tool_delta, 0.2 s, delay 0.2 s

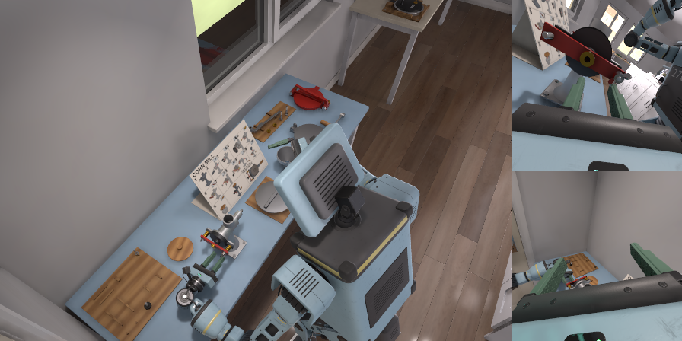R 60 1008 800, -96 7 -29, -29 -41 86, 110. L -175 1421 629, 56 0 83, 79 -31 -53, 40. Base. Camera 1561, -1 80 60, 100 1 0

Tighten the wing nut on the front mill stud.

R500500500 L529493500501500479499 B500500500
